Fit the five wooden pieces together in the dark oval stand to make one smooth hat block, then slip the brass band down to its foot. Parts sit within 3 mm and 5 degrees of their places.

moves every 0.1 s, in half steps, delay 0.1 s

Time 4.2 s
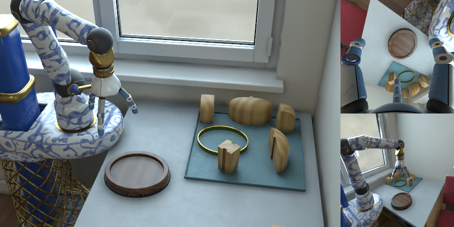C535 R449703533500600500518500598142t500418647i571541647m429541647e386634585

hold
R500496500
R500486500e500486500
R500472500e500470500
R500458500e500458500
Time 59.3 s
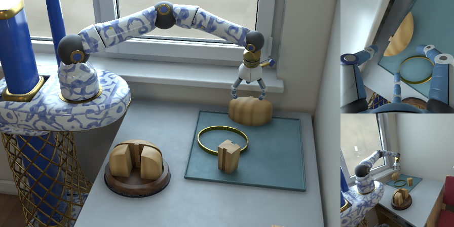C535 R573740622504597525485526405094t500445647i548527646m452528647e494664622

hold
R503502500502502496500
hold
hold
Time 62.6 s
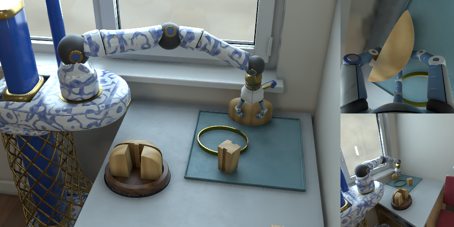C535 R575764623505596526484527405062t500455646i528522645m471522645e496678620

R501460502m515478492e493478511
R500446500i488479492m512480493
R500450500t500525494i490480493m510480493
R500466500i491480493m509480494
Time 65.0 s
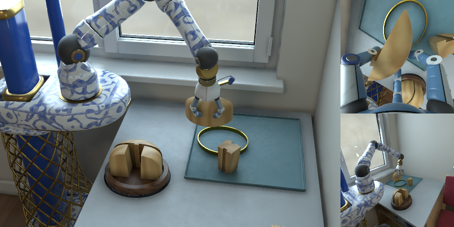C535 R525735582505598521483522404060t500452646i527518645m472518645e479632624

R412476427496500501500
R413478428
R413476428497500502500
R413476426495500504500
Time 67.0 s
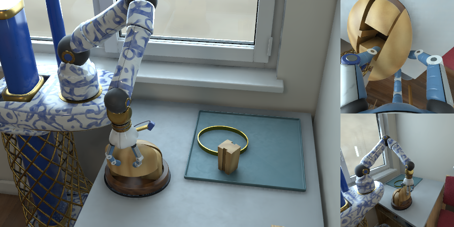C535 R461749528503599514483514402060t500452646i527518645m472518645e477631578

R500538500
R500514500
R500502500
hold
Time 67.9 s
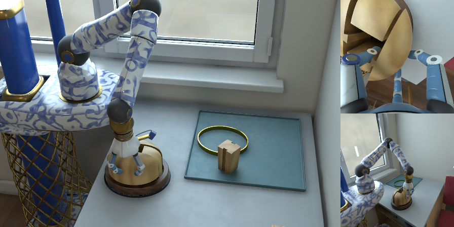C535 R461753531502599512482512402060t500452646i527518645m472518645e479634577

R504510518
R503512513
R502514509
R501516504
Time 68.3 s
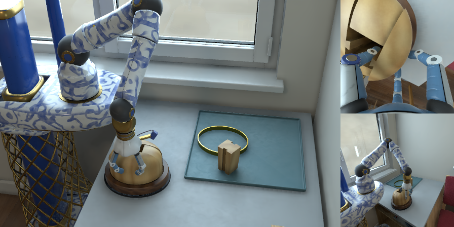C535 R462756533502599511482511402060t500452646i527518645m472518645e480634579

R500516500
R500512500
hold
Ri494480494m505480495
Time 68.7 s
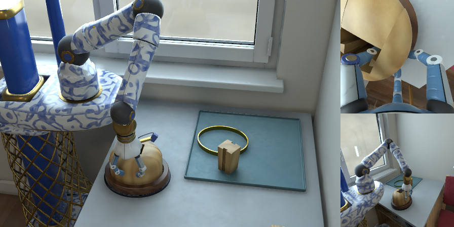C535 R462758533502599511482511402060t500451646i527518645m472518645e481636577

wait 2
R500506500t500515498i495492498m504492498
R500504500t500499500i499500500m501500500
Ri501500500m499500500
Rt500498500i502501500m498501500
R500502500499500498500t500499500i503501500m497501500
Rt500498500i503501500m497501500
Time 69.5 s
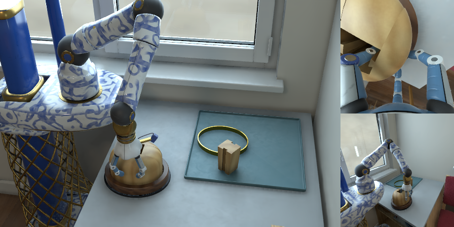C535 R462759533502599511482511402065t500449646i528519645m471520645e481636577

Rt500492500i514506501m486506501
Rt500490500i518508501m483508501
Rt500493500m485507501
Rt500499500
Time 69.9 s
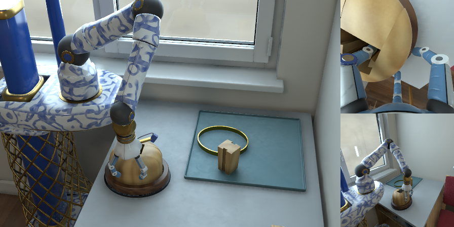C535 R462759533502599511482511402092t500440646i544526646m456526646e481636577

R500498500t500506500i502500500m499500500
R500488500t500507500
R500470500t500506500m501499500e496486518
R500444500
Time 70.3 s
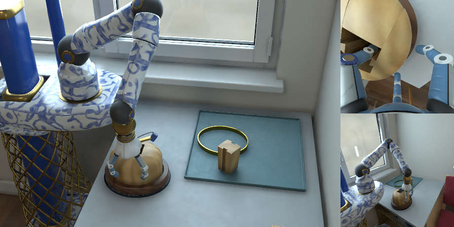C535 R462756533503599511482511402091t500446646i546526646m455527646e480634579

R501424502
R512422506500496500500
R527436509500490500500
R558462515498482501500e500488551
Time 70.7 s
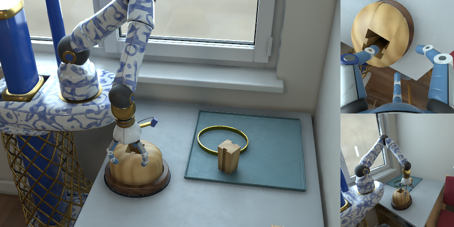C535 R464741534503599510486510402090t500447646i546526646m455527646e475625587

R586484522498474501500e515506554
R605498527497468502500
R612502529496464501500
R613502531496460498500
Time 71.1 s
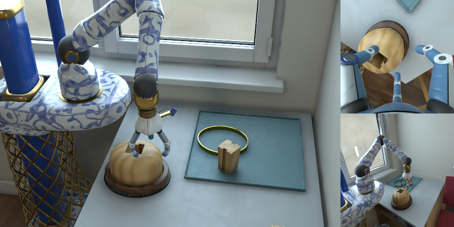C535 R485739539499600508507508401090t500447646i546526646m455527646e478627598

R610500530496460498500
R609500529496460498500e518524532
R609500529495460497500e519528528
R609502529496460495500e520530522
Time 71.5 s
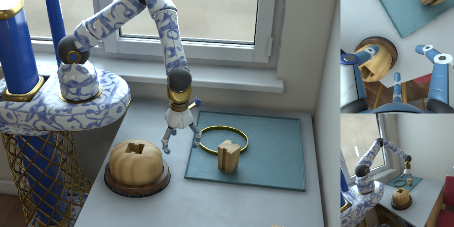C535 R508739545498600505536505407090t500447646i546526646m455527646e482632605

R611502527496460495500
R612504529495460497500
R612504529496464495500
R603508528498468497500
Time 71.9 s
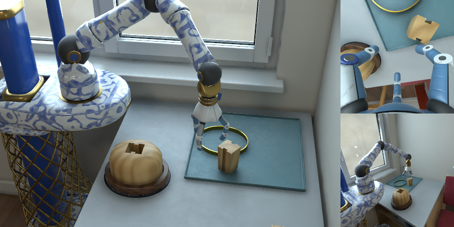C535 R531740552498600501561502421090t500447646i546526646m455527646e487640607

R590512521498474497500
R562516515499482496500
R535516508499492496500
R514510502
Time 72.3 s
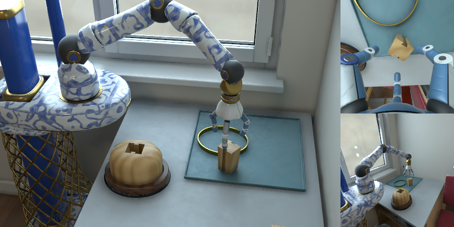C535 R546743556499600500571500430090t500447646i546526646m455527646e491647606

R504504499
hold
hold
R500508500t500503500i497499500m503498500
R502520499t500505500i495498500m505497500e506514501
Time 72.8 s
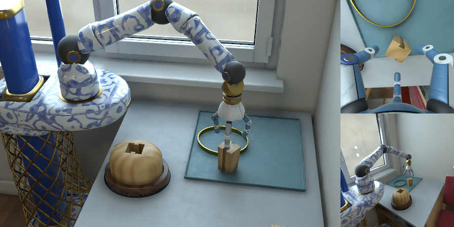C535 R546744556500600500571500430090t500447646i546526646m455527646e491648605

R502538499e510524500
R502548499499498498500t500505500i495497500m504497500e512528499
R500544500t500503500m504498500
R499530498t500510499i487493498m513493498
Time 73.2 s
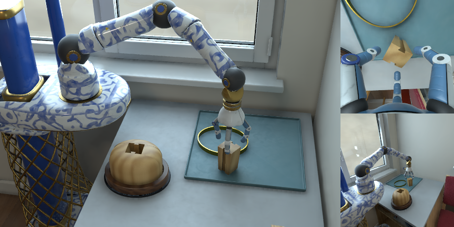C535 R546752555500600499571499430078t500453646i541524646m459523646e493653605

Rt500502500i497498500m503498500
R500502500i501500501m498501501
Rt500496501i505503501
hold
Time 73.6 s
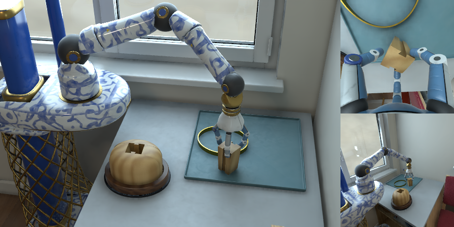C535 R546754555501600499571499430070t500456646i537521647m463521647e493654605

Rt500503501i497498500m503498500
Rt500509500i491495500m509495500
Rt500512500i490494500m511494500
Rt500503499i496498499m504498499
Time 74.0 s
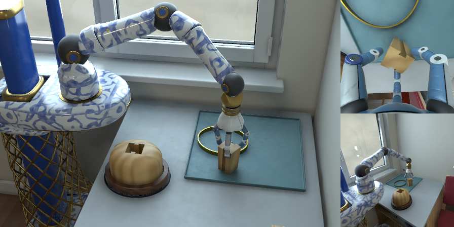C535 R546754555501600499571499430063t500461647i534520647m466520647e493654605

Rt500506498i491495497m510495497
R500500500t500512496i482490493m519489493
Rt500518494i476487490m524486490
hold
R500496500i477489491m523489491
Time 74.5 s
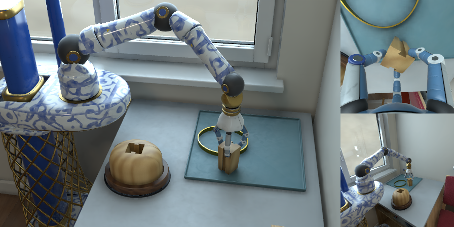C535 R546755555501600499571499430055t500466646i532517646m468517646e493654605

R500488500t500514495
R500478500
R499462498m524490491
R499448498
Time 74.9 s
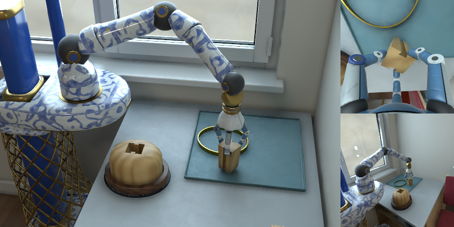C535 R546750555501600499572499430054t500466645i532517646m468517646e492651605

R498454501
R498468501
R500484500
hold
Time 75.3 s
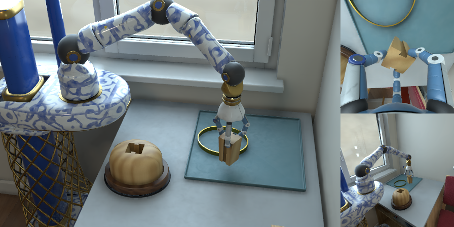C535 R546743555501600499571499430054t500467645i532517646m468517646e491647606

hold
R496488498i476490491m524491491
R489474499
R476462499502498499500
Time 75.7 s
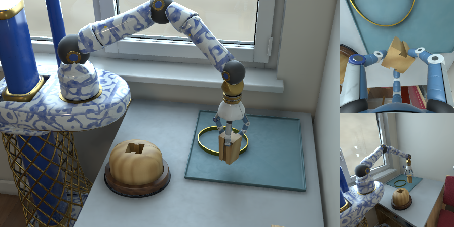C535 R546742555501600499571499430054t500467645i532517646m468517646e490645606

R459456497502492499500e477458513
R435454495502486499500
R415454493503482500500
R401458491503480500500
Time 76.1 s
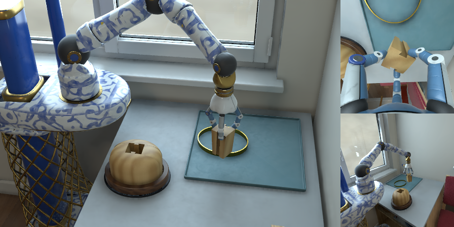C535 R535733554502600500576498435054t500467645i532517646m468517646e483633608

R392462489503478500500
R387466489504476499500t500513496i475491491m525492491e439430494
R387470489504474499500
R387472489503474500500
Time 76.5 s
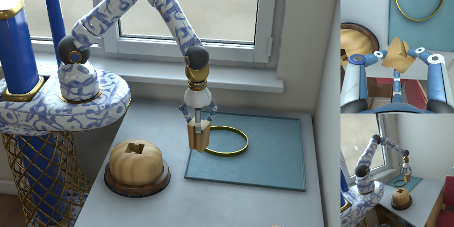C535 R513725552504600503586498449054t500467645i532517646m468517646e470618607

R386472488503474500500
R386474488504474502500
R386476488504474502500e428456480
R387480489504476502500e427462481
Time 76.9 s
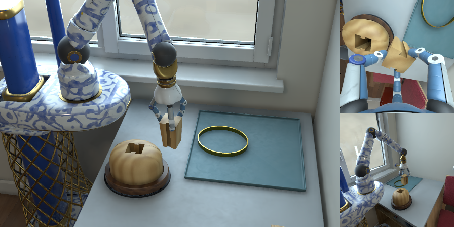C535 R490720550504600506594498466054t500467645i532517646m469518646e454607602

R390484490503478500500e428466480
R406496490501484502500
R425506493501488502500
R453516496
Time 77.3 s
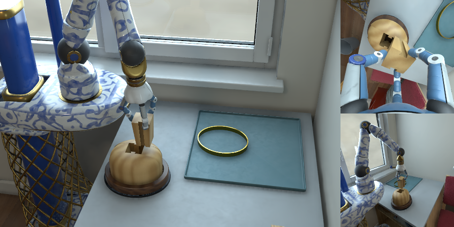C535 R468718548504600508598498479054t500467645i532517646m469518646e441601598

R476518496
R492514496
Rt500512496i474491490m526492490
hold
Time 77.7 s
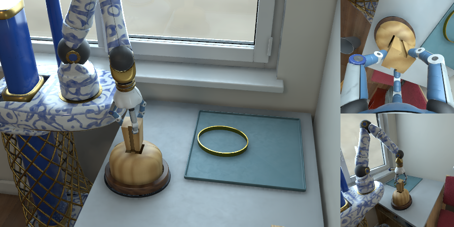C535 R464721547503600509598499481054t500467645i532517646m469518646e442602596

hold
R500500500
R498504501
R498506501500498500500
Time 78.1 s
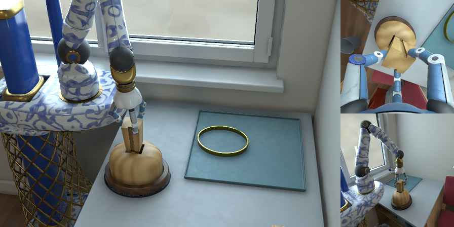C535 R464722547503600509598499481054t500467645i532517646m469518646e443602596

R497506500
R499508498
R500510500t500511497i473492490
R500508500
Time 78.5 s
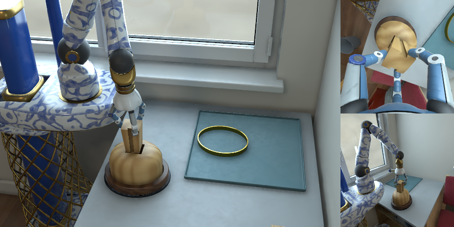C535 R463724547503600509598499482054t500467645i532517646m469518646e444602596

R499504498
R498502497498500501500
R499502498497500502500
R501502502494500502500i474492491
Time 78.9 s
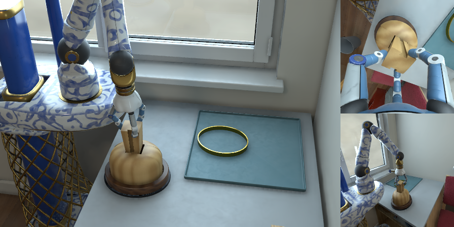C535 R463724547502600508598499482054t500467645i531518646m468518646e445603596

R502504506493500501500
R502506509490500500500
R499500498500500500500
R499500496501500502500
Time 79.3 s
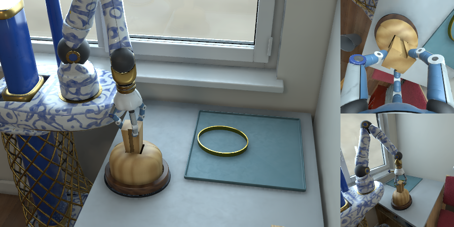C535 R463724548502600505598499482054t500468645i531518646m468518646e443602597

hold
hold
Rt500509497i474491490m528492489
hold
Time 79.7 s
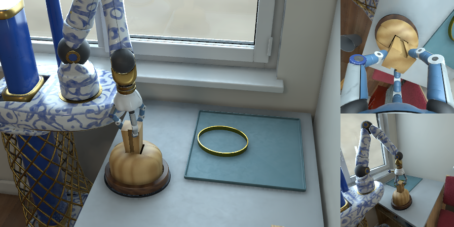C535 R463724547502600505598499482054t500468645i532518646m468518646e444602597

R499498498497500500500
R500496500i474492491
R498492501500500500500
R498488501502498499500
R500488500502498499500
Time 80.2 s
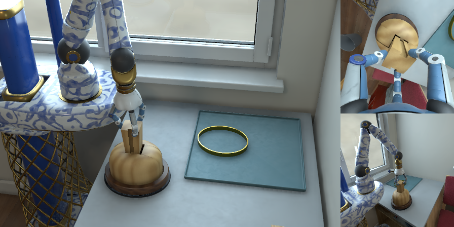C535 R463723547502600504598499482054t500468645i532518646m469519646e442601597

R500496500i473492490
R500506500
R500508497m527492490
hold
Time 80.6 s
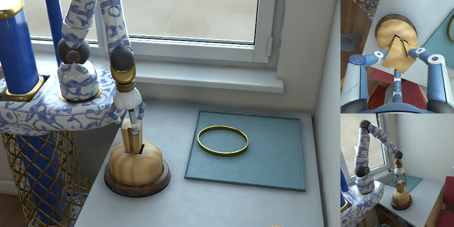C535 R463723547502600505598499482054t500468645i532518646m468519646e443602597

Rt500508498
R500502500497500500500m528492490
R500504503494500502500
R501504507491500502500m528492489
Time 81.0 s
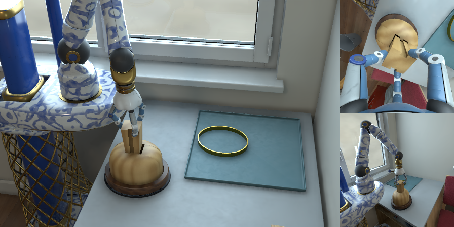C535 R463723547502600504598498482054t500468645i532518646m469519646e442601597

R502508509491500502500i474493491
R502510509493500501500
R500498497500500500500m526493491
R499496496501500502500
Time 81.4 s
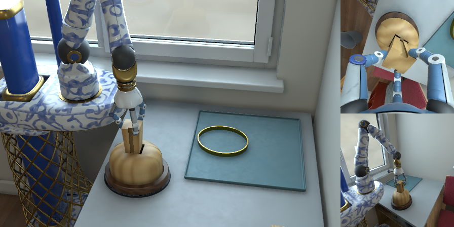C535 R463724548502600498598498483054t500468645i532518646m469518645e440601599

Ri472493490
Ri471492490m527493490
hold
Ri472493490
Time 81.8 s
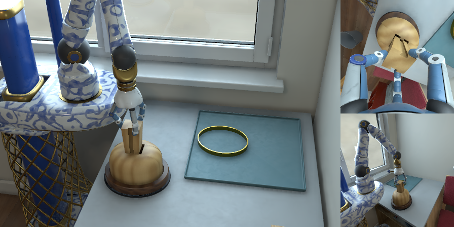C535 R463724548501600499598499483054t500468645i532518646m469519646e441601599

hold
R500496500502500499500
R499494498508500497500t500507498
R499492496512502496500
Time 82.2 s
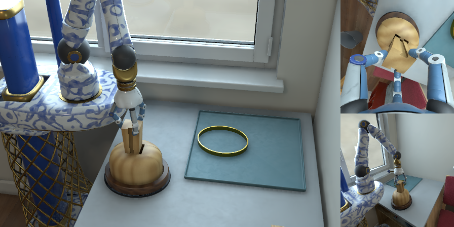C535 R463723548502600500598498483055t500468645i532519646m469519646e440601598

R499494493512502496500
R500500497508500497500
R500506500
R499506498
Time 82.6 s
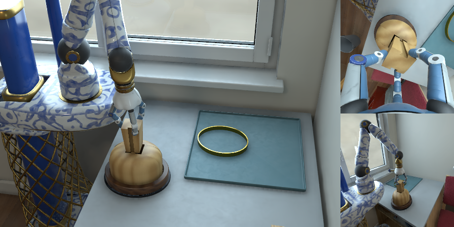C535 R463723547504600507598497482055t500468645i532519646m469519646e442602596

R499504496
R500500497498500501500
R500500500496500501500
R501502504493500501500
